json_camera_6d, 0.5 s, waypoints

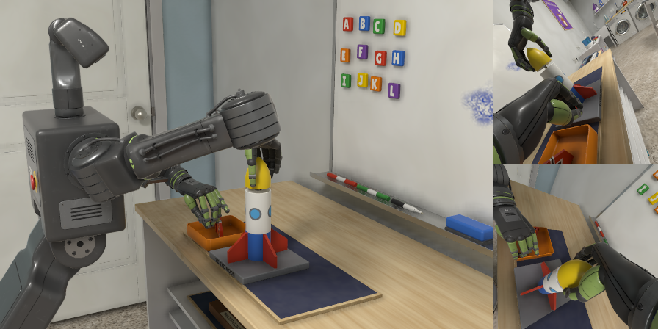R 26 32 1464, 0 96 27, 28 -26 93, 58, tips 15 9 125, 21 82 126, 4 83 126, -12 76 122, -27 78 109. L -105 157 1563, 37 92 -11, -62 33 71, 0, tips 15 -41 124, 21 -51 126, 4 -50 125, -12 -51 122, -28 -90 109. Base. Camera 643, -1 -97 -25
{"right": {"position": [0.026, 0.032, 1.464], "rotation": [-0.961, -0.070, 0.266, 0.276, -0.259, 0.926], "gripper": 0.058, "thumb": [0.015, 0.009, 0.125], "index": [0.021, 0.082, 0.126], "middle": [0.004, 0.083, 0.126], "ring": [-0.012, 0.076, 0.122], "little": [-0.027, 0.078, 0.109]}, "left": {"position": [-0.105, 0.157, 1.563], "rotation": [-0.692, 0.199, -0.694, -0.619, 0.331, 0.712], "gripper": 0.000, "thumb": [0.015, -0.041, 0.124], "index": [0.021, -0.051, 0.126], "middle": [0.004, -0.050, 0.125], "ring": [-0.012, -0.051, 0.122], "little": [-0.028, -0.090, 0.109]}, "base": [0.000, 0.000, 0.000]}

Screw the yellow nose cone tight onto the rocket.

{"right": {"position": [0.026, 0.037, 1.466], "rotation": [-0.961, -0.070, 0.267, 0.276, -0.259, 0.926], "gripper": 0.044, "thumb": [0.015, 0.024, 0.124], "index": [0.021, 0.074, 0.124], "middle": [0.005, 0.077, 0.125], "ring": [-0.012, 0.074, 0.122], "little": [-0.027, 0.078, 0.109]}, "left": {"position": [-0.105, 0.157, 1.563], "rotation": [-0.692, 0.199, -0.694, -0.619, 0.332, 0.712], "gripper": 0.001, "thumb": [0.015, -0.044, 0.123], "index": [0.021, -0.048, 0.125], "middle": [0.004, -0.049, 0.125], "ring": [-0.013, -0.051, 0.122], "little": [-0.028, -0.090, 0.109]}, "base": [0.000, 0.000, 0.000]}
